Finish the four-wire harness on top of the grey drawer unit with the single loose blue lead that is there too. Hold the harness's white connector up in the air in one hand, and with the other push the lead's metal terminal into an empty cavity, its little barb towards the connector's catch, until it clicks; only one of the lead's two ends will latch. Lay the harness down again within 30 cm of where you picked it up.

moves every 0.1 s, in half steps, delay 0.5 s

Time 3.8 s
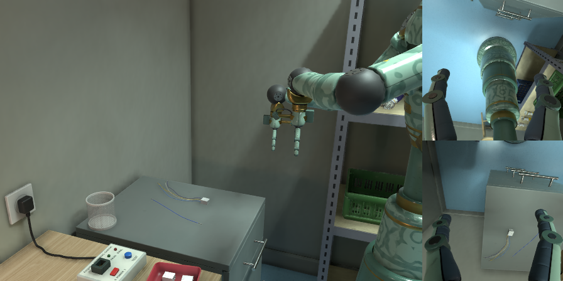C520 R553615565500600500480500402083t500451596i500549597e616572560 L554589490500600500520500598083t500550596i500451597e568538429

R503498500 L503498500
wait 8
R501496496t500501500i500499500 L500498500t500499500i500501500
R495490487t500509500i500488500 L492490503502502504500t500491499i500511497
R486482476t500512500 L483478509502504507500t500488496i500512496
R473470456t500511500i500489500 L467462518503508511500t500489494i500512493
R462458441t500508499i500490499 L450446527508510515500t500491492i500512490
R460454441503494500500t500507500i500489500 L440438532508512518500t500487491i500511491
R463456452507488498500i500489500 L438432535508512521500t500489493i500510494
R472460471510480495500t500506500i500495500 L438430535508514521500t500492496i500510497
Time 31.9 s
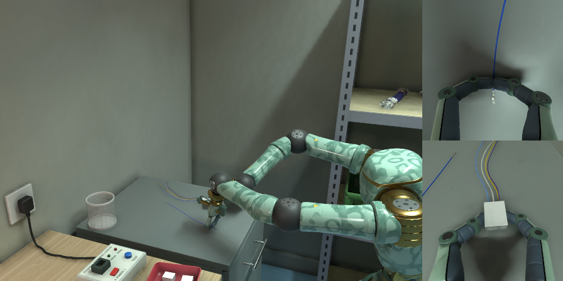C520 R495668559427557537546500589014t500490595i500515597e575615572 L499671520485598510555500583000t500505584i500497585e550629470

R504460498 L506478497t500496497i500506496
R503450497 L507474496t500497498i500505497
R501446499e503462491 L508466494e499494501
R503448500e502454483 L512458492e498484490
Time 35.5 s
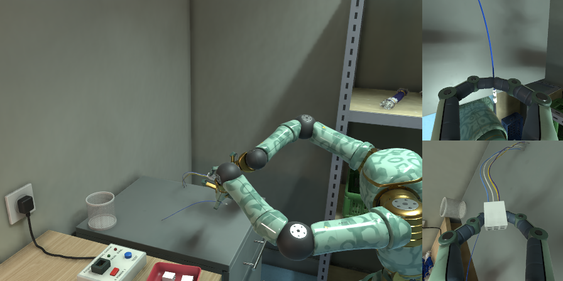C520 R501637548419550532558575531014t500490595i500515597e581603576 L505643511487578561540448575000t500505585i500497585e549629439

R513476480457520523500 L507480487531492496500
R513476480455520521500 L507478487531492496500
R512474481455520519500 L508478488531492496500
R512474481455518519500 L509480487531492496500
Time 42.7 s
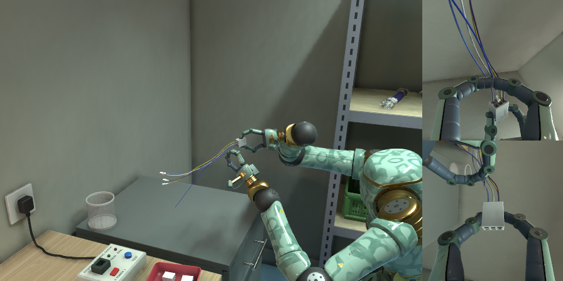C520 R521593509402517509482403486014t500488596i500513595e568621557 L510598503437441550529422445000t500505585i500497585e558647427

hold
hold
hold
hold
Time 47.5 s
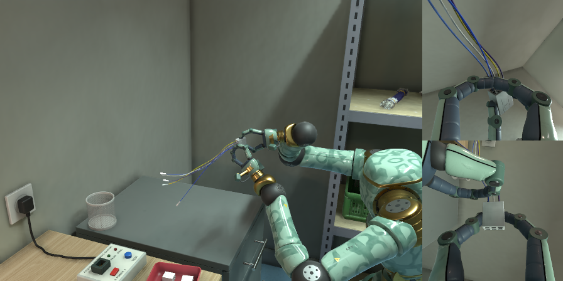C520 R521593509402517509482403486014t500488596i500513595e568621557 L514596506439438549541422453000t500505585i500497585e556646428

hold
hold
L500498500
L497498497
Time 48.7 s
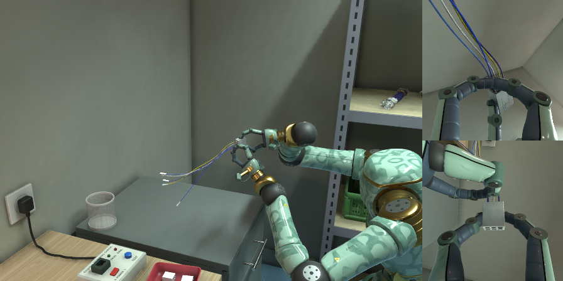C520 R521593509402517509482403486014t500489596i500513595e568621557 L514596506439438549541422453000t500505585i500497585e556646429

L504498504
L504498507
Rt500532473i500460463 L505498510
L505498510
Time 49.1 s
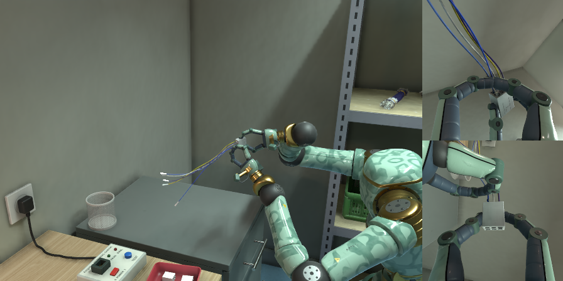C520 R521593509402517509482403486014t500489596i500513595e568621557 L513596506439438549541422453000t500505585i500497585e556646428

L507496507
L507496504
L507496504
Rt500530475i500459461 L509498505
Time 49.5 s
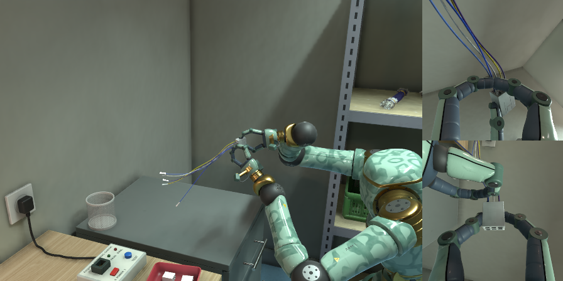C520 R521593509402517509482403486014t500489596i500513595e568621557 L514596507439438549541422453000t500505585i500497585e556646429

L510498504
L510496504
L509496505
L510496507
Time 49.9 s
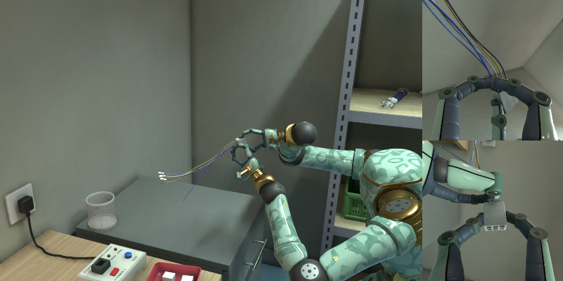C520 R521593509402517509482403486014t500490595i500515596e568621557 L515596508439438549541422453000t500505585i500497585e556646430

Rt500529477i500458460 Lt500496497i500506496
hold
Li500507495
hold
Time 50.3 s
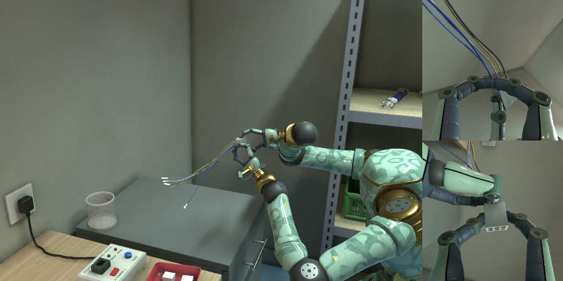C520 R521593510402517509482403486014t500491594i500515596e568621557 L516595508438439549541422453000t500505585i500497585e555646430

Rt500528479i500457459
L509496505
L510494507
L512494508
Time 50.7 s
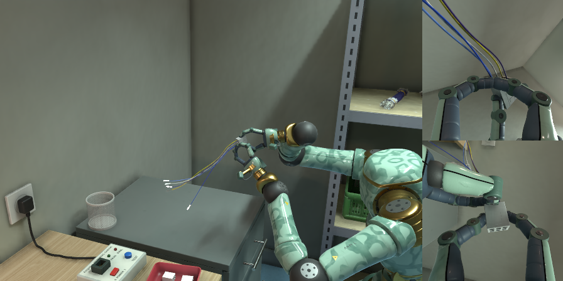C520 R521593510402517509482403486014t500491594i500516596e568621557 L516595509438439549541422453000t500505585i500497585e555646430

L513494509
L513494509
hold
R497502494
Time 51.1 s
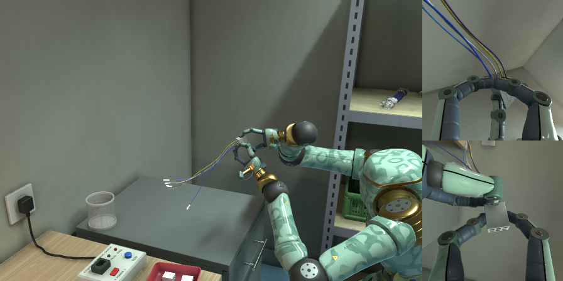C520 R521593510402517510482403486014t500491594i500516596e568621557 L516595509438439549541422453000t500505585i500497585e555645431

hold
Rt500527480i500457458
L506496505
L502498504
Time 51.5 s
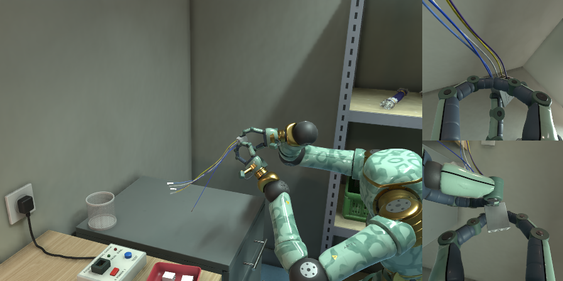C520 R522593510402517510482403487014t500491594i500516596e568621557 L517595509438439549540422453000t500505585i500497585e555645431

L497500500
L496500499
Ri500458457 L494500497
L494500495
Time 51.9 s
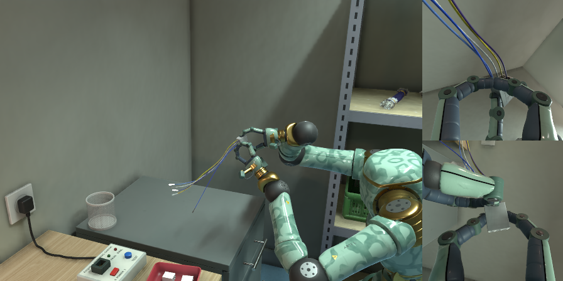C520 R522593510402517510482403486014t500491594i500516596e568621557 L517595509438439549540422453000t500505585i500497585e555645431

L494500492
L497498489i500505497
L498498490t500497498
hold
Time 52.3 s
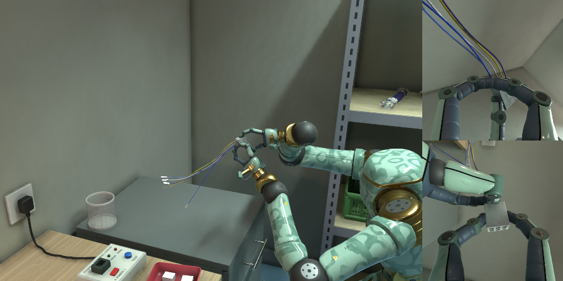C520 R521593509402517509482403486014t500491594i500516596e568621557 L515595508439438550540422453000t500505585i500497585e556646430

hold
hold
L499500499e500496500
L493502496
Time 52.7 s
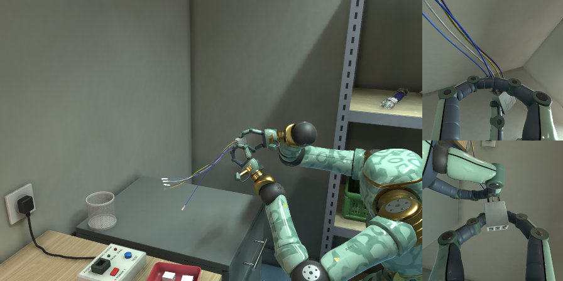C520 R521593509402517509482403486014t500491594i500516596e568621557 L514596506439438549541422453000t500505585i500497585e556646429

L490504493
L487504491
Ri500458456 L488500492
L491496495
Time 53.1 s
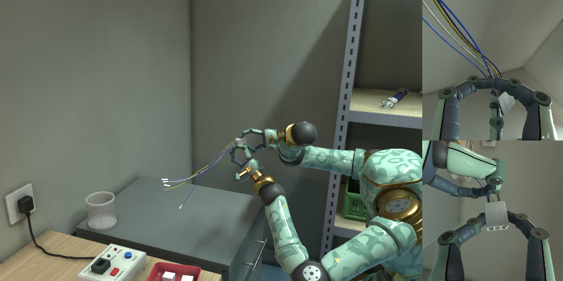C520 R521593509402517509482403486014t500491594i500516596e568621557 L513596506439438549541422453000t500505585i500497585e556646428

L499492499
L504490501
hold
L504496501
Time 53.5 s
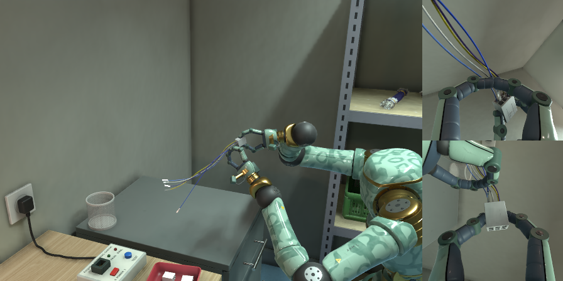C520 R521593509402517509482403486014t500491594i500516596e568621557 L510597504439438549541422453000t500505585i500497585e557646427

hold
hold
L504496501
L506496503
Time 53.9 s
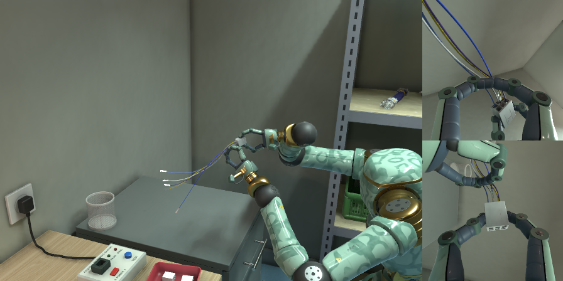C520 R521593509402517509482403486014t500491594i500516596e568621557 L510596504439438549541422453000t500505585i500497585e557645427

L506496503
L506496503
L506498503
hold
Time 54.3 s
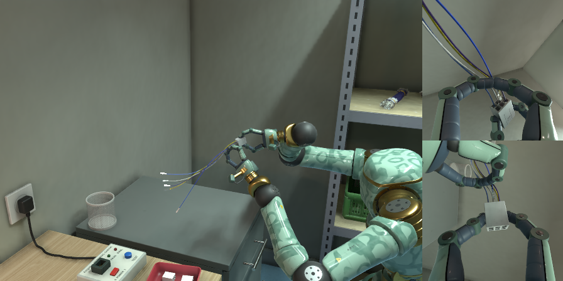C520 R521593509402517509482403486014t500491594i500516596e568621557 L510595504439438549541422453000t500505585i500497585e557645427

Rt500527481i500459455
hold
hold
hold
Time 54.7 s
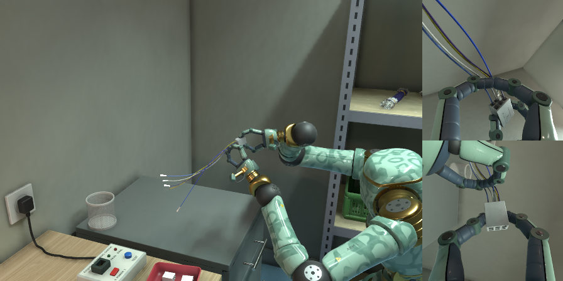C520 R521593509402517509482403486014t500491594i500516596e568621557 L511595504439438549541422453000t500505585i500497585e556645428

Rt500529478i500460457 L506498500
Rt500530477i500460459 L507496501
L507496504
L509496505
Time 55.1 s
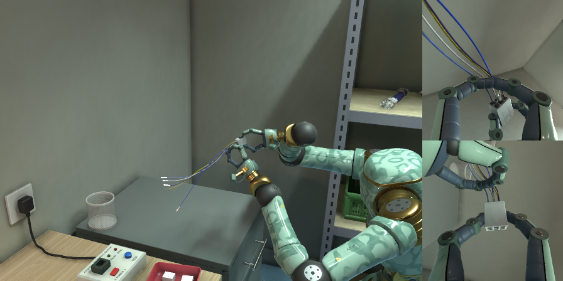C520 R521593509402517509482403486014t500489595i500514596e568621557 L511595504439438549541422453000t500505585i500497585e556645428

L510496504
hold
hold
hold
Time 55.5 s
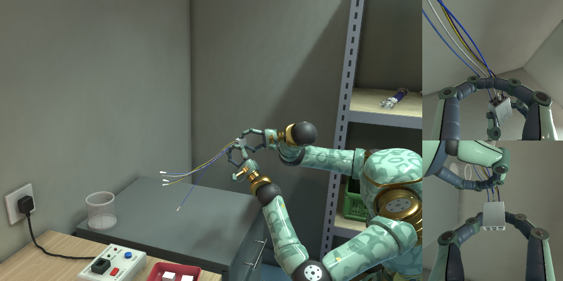C520 R521593509402517509482403486014t500489596i500514595e568621557 L512595505439438549541422453000t500505585i500497585e556645428

hold
L499498499
L496498496500500503500
L494498497495502512500
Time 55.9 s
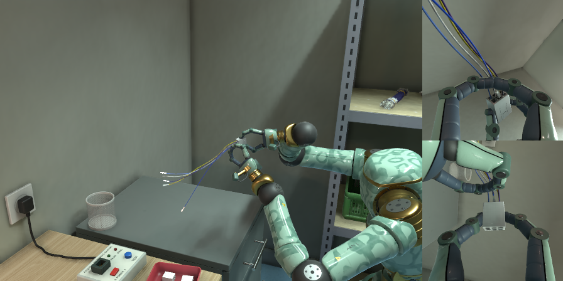C520 R521593509402517509482403486014t500489596i500514595e568621557 L513595505439438549541422453000t500505585i500497585e556645428

L496498499491504519500
L499498499493502513500
hold
hold
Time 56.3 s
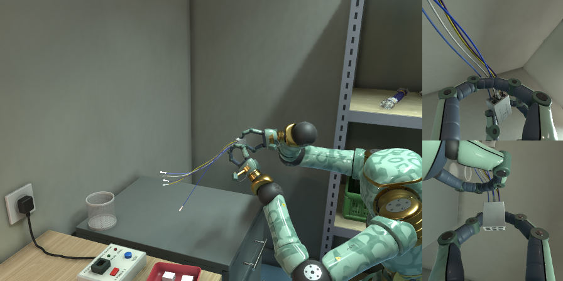C520 R521593509402517509482403486014t500489596i500514595e568621557 L512595505439438549541422453000t500505585i500497585e556645428

hold
L504498501
hold
L506496503
